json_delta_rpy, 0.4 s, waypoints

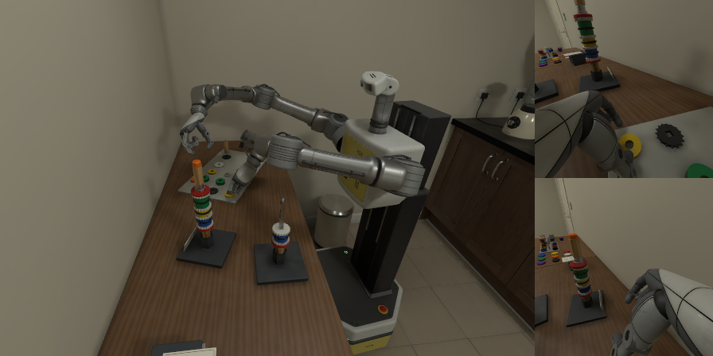R 713 -124 262, -27 42 -87, 84 54 0, 35, tips 14 16 126, 16 86 127, 7 47 80, -11 44 71. L 607 -163 43, 44 -24 -87, -47 -88 1, 27, tips 15 -21 122, 17 -80 123, 7 -47 80, -11 -43 72. Base. Camera 691 834 710, -21 -83 -52, -97 23 2

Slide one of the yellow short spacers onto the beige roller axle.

{"right": {"position": {"x": 0.0, "y": -0.1, "z": 0.0}, "thumb": {"thumb_x": -0.1, "thumb_y": 0.1, "thumb_z": 0.0}, "index": {"index_x": 0.0, "index_y": -0.3, "index_z": -0.4}, "middle": {"middle_x": 0.0, "middle_y": -0.1, "middle_z": -0.3}, "ring": {"ring_x": 0.0, "ring_y": 0.2, "ring_z": -0.2}}, "left": {"position": {"x": 8.9, "y": -5.6, "z": -21.7}, "rotation": {"roll": 0.2, "pitch": -0.4, "yaw": 0.0}, "thumb": {"thumb_x": -0.1, "thumb_y": 0.1, "thumb_z": 0.0}, "index": {"index_x": -0.1, "index_y": -0.2, "index_z": -0.1}, "middle": {"middle_x": 0.2, "middle_y": 0.0, "middle_z": 0.2}, "ring": {"ring_x": 0.0, "ring_y": -0.1, "ring_z": 0.4}}, "base": {"forward": 0.1, "left": 0.0, "turn_left": 0.0}}
